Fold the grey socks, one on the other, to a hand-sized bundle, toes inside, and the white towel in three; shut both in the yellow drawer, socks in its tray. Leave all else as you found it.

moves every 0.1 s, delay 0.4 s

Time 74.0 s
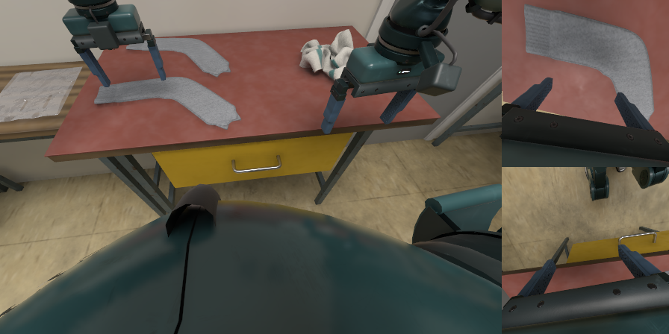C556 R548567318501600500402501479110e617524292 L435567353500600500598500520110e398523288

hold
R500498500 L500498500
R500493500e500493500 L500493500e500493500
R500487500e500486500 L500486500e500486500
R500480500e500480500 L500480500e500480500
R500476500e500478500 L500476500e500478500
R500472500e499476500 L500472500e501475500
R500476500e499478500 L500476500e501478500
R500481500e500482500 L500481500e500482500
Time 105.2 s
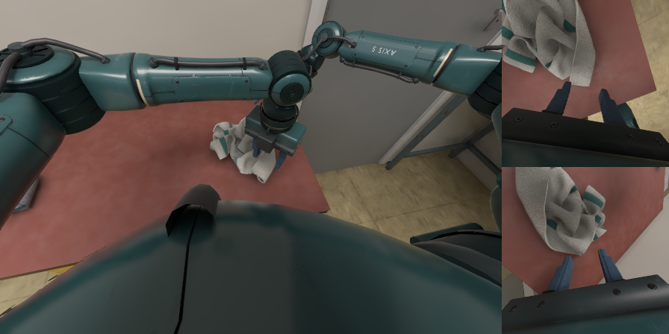C556 R507595364439579500421439500045e596544314 L510600321494600504586507449050e439538303

R488519501 L500534501500501500500e505515499
R489515500 L500528500
R489513500501500500460 L500520501500500500500
R493509500500500500490 L499513500
R497504500500500500490 L499507500500500500460
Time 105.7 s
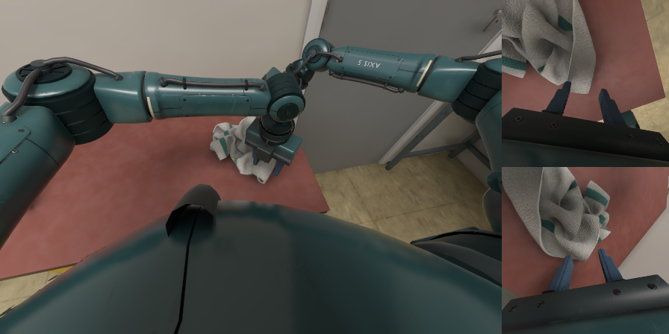C556 R502604364438578500422438501045e593548315 L510610321494600504586507449050e440543302

R500501500500500500490 L496504502501500501460
R500500500500500500490 L494502504501500502460
R500500501500500500490 L493501504502500503490
R499501501500500500490 L493501504502500504490
R500501500500500500490 L492501504503500505490
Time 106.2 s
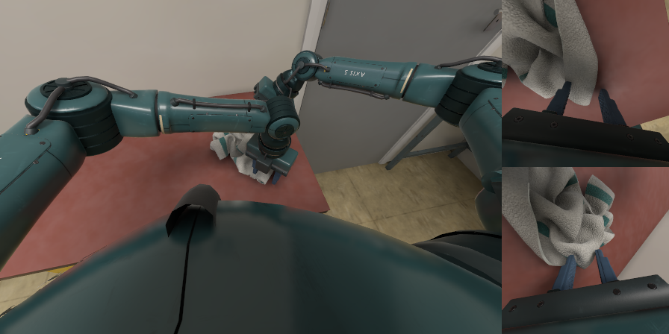C556 R498609364438578500422438500035e589550317 L510619321494600504585507448045e441548302

R500500500500500500493 L491501505503500505490
R500500500500500500495 L494501503502500503492
L497501502500500501493
L499501501500500501493
L500501500500500500495
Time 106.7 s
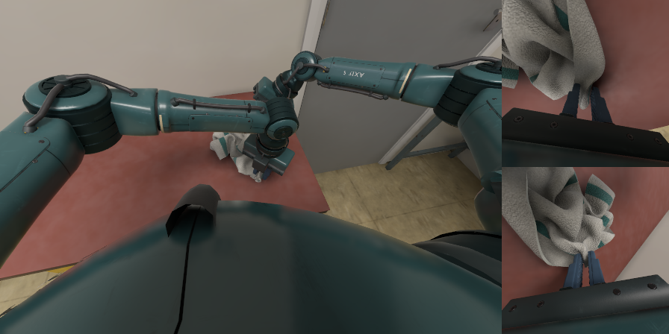C556 R498609364438578500422438500011e589551317 L506619323488599507585514449016e442547302

L500502500500499500495
R500500500500500500490
hold
hold
R500482504500508499500e504484501 L496475499501505501500
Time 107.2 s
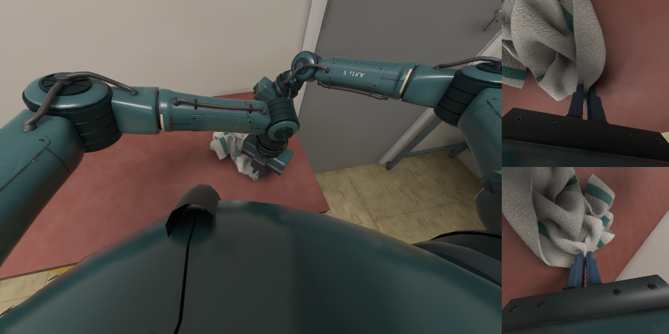C556 R498609364438578500422438500006e589551317 L505619324485598509584518449008e442546302

R499465507500515498500 L491449499502510503500
R498454509500518497500e504480501 L484435501502511504500e483458501
R498456509499518497500e501471502 L479437503502511504500
R499458513499519498500 L473440508502511503500
R499457515499519498500 L468443511503512503500
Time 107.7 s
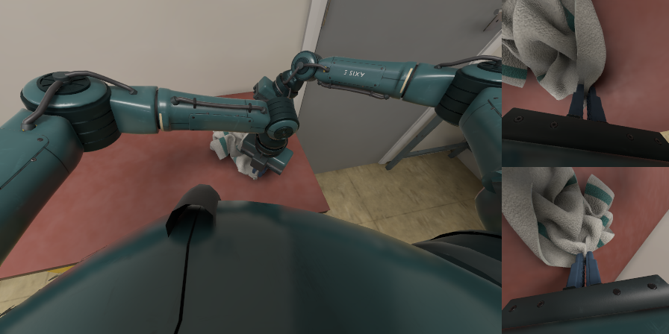C556 R498607364439579503421438504005e589548317 L504616323485598510583518447007e441544302

R498459515498519498500 L464446514503512504500
R498459516499519498500 L461449517503511504500
R499459516499519498500 L459452521503511503500e468474485
R500458516498519498500 L457455524503511503500
R499458516498519498500 L457457526503511503500
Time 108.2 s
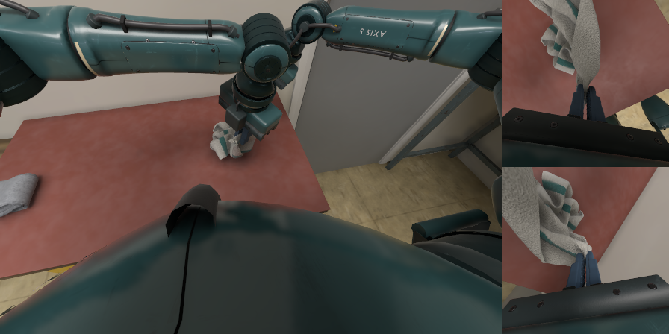C556 R497584370446582522424442530005e590533318 L492584327482597518569525433007e429524301

R499459515498519498500 L457459528503511503500
R498458513498519498500 L458460531504512503500
R498458512498519499500 L459461533504512503500
R496457510499519499500 L459461536504511502500
R495457508498519499500 L461461538504511502500e493489491
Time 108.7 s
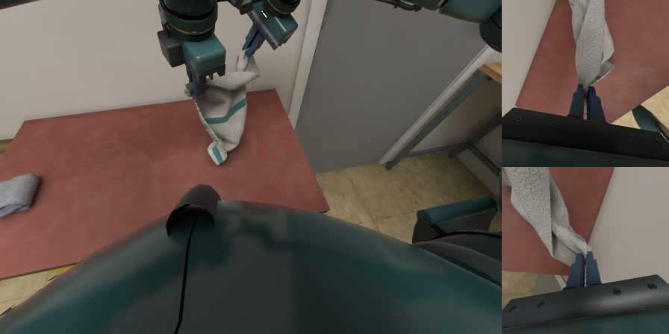C556 R497563379459584536437446555005e583521320 L471560338482595527553533422007e412513293

R492457504498518499500 L463462539505512502500e499489495
R490457501498518499500 L465461540505512502500e505490498
R488458499498519499500 L468459539505512502500e512489502
R487461498498518499500 L473459536505511502500
R492475498499511499500 L483473523
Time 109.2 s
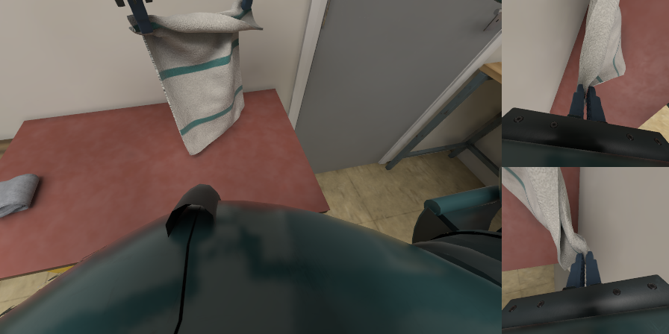C556 R495540385475586544458450575005e570508320 L450539356485592536535539415007e404508287

L494490509
R501500501500501500500 L501499502501501501500
L501500500
hold
hold
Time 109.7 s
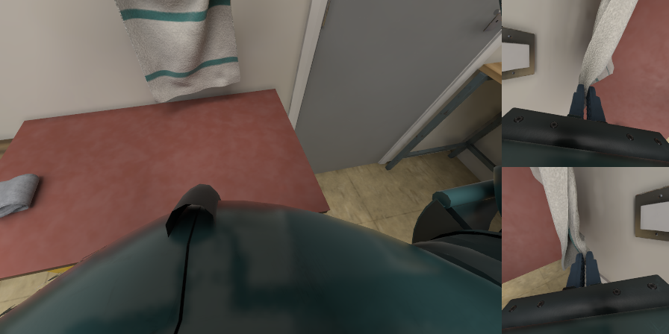C556 R490521385490588546481453586005e552497316 L435520374491589545519546413006e410503287

hold
hold
hold
hold
hold
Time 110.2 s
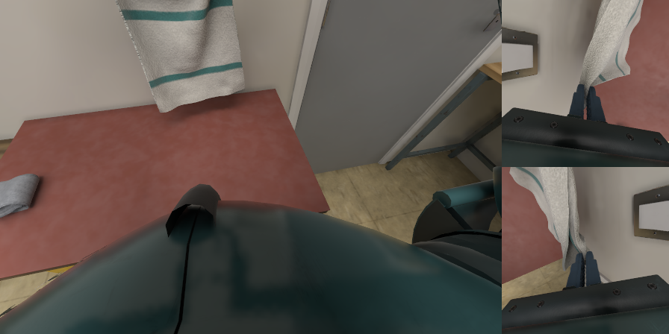C556 R490521385491588546482453586005e551497316 L435520374491588546518547413006e410503287

hold
hold
hold
hold
hold
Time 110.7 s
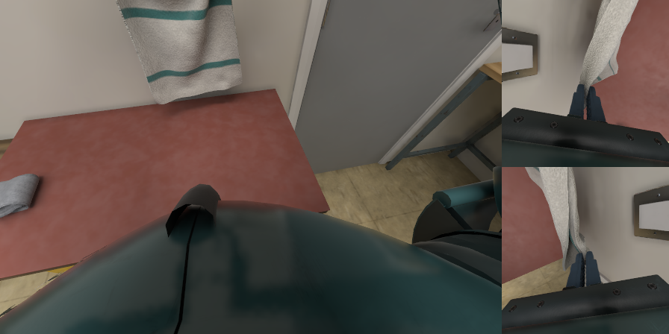C556 R490521385491588546482453586005e551497316 L435520374491588546518547413006e410503287

hold
hold
hold
hold
hold
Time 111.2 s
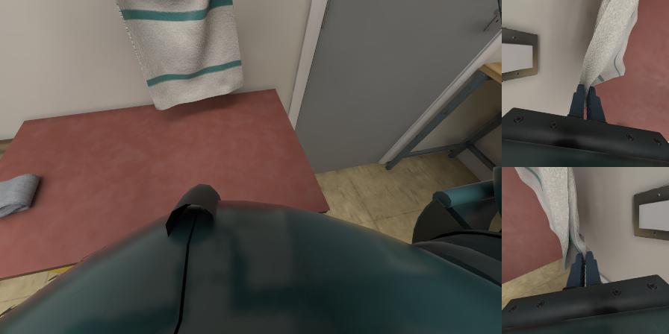C556 R490521385491588546482453586005e551497316 L435520374491588546518547413006e410503287

hold
hold
hold
hold
hold
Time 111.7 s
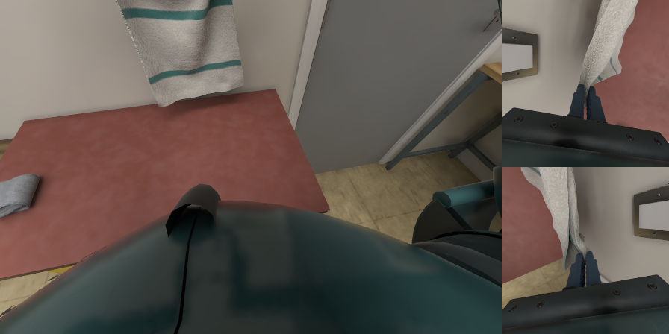C556 R490521385491588546482453586005e551497316 L435520374491588546518547413006e410503287

hold
hold
hold
hold
hold
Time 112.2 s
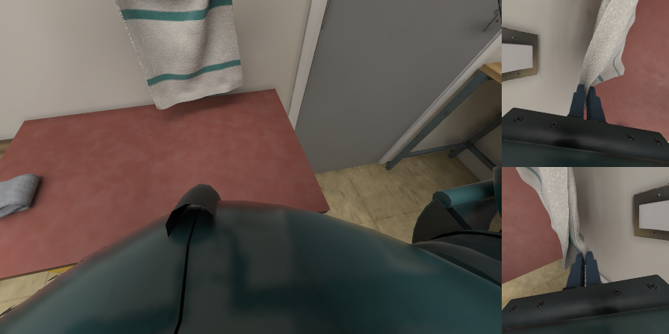C556 R490521385491588546482453586005e551497316 L435520374491588546518547413006e410503287

hold
hold
hold
hold
hold
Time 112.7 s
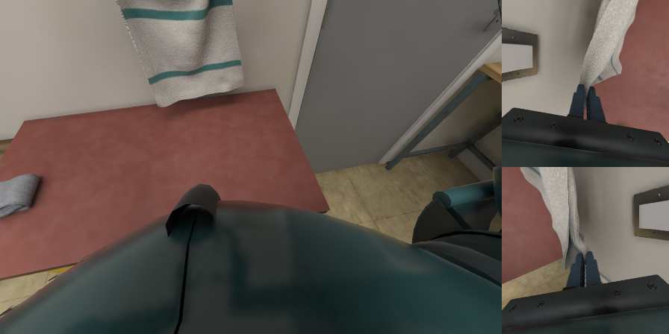C556 R490521385491588546482453586005e551497316 L435520374491588546518547413006e410503287

hold
hold
hold
hold
hold
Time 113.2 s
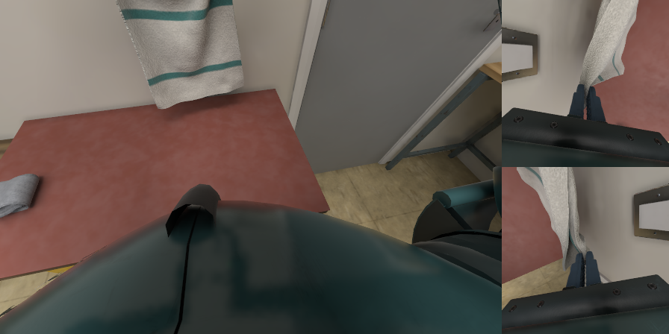C556 R490521385491588546482453586005e551497316 L435520374491588546518547413006e410503287

hold
hold
hold
hold
R502520492 L502520491
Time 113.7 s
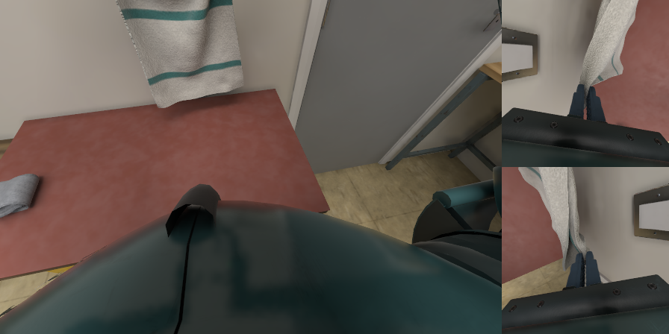C556 R490521385491588546482453586005e551497316 L435520374491588546518547413006e410503287

R504540482 L503540481
R506548474499500500500e535510503 L504548473499500500500
R507542468497500500500 L506542468498500500500e470517486
R509536461495500499500 L508536460496500499500e474510484
R510532456494500498500 L509531456494500499500
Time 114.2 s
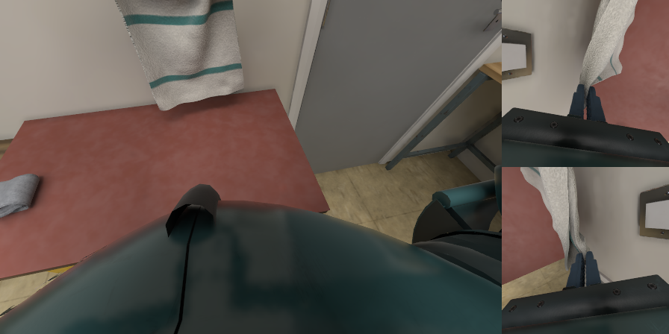C556 R490526383491588547482453586005e553497317 L435525372490588546518547413006e408504287

R510530455493501498500 L510531454493500499500
R510531455493501499500 L510531455493500499500
R510533456492500499500 L509533455493500498500
R509535457492500498500 L509535456493500498500
R508536459493500498500 L509537458492500499500
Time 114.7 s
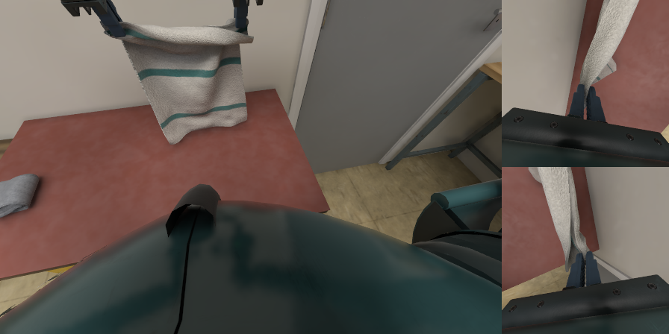C556 R494546364492591541481458589005e569501317 L439544353491591541518542411006e392512280

R508537460493500498500e507508501 L509538459492500499500e491511493
R508538463493500498500e506509502 L509538462493500498500
R508537466493500498500e503512504 L508538465493500498500
R507538469493500499500e502514505 L507538469493501499500
R506538470493500499500 L506538471493501499500
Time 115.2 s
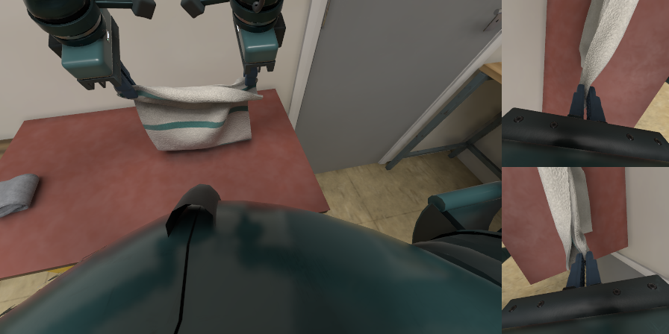C556 R499563341494595530480469593005e577506317 L444562330493595530519531407006e385519274

R506539471493500499500 L507539470493500499500
R506539470493500498500 L506539470493500498500
R507539471493500498500 L506539471493500498500
R506538470493500498500 L506539471493500499500
R506538471493500499500 L506538470493500499500
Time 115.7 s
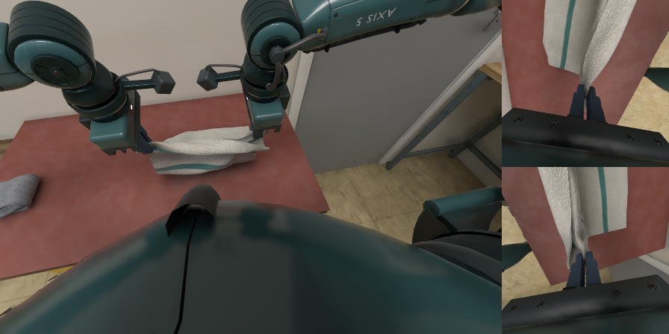C556 R503583324496598519480481596005e578512319 L447582313496598519520519404006e381527272

R506538471493500499500e492520505 L507538470493500499500
R506539470493500499500 L506539470494500499500e500518500
R506536472494500499500 L506537472494500499500
R504522482496500499500 L504522483496500499500
L502508493
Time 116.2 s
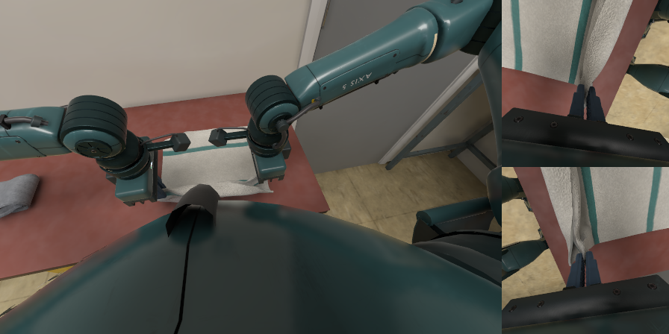C556 R506604309499600507479493598005e576523322 L451603297498600507520507402006e380537272

hold
hold
hold
hold
R502500490495500499500 L502500490495500499500
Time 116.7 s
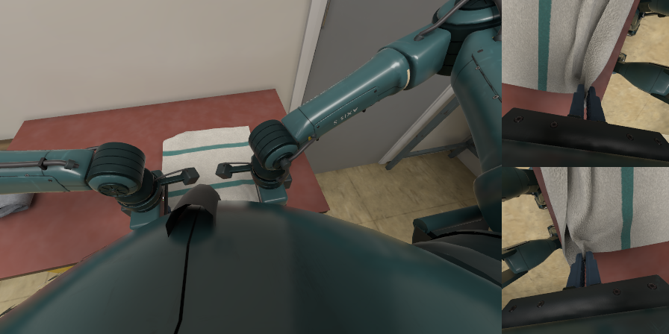C556 R508615299500600500479500598005e573531324 L453615288500600500520500402006e381545272

R505500480491500498500 L504500480491500498500
R506500474489500498500 L505499474489500497500
R505500474489500498500 L506499474488500497500
R505500475488500498500 L506499474488500497500
R505500476489500498500 L505499476489500498500
R503500485493500499500 L503499485493500499500
R501500494
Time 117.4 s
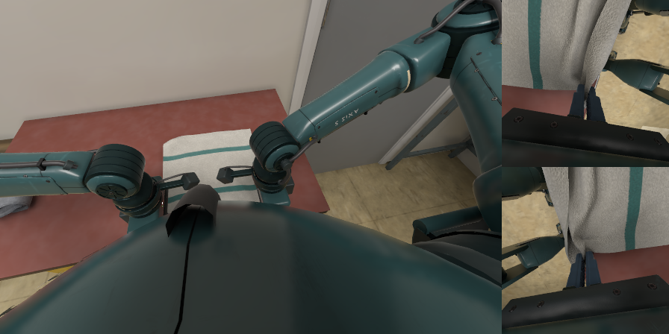C556 R509615293502599490480510597005e573533324 L454614281502600490520490403006e380545271

hold
L500500500
hold
hold
R498501511505500501500 L498502511505500501500
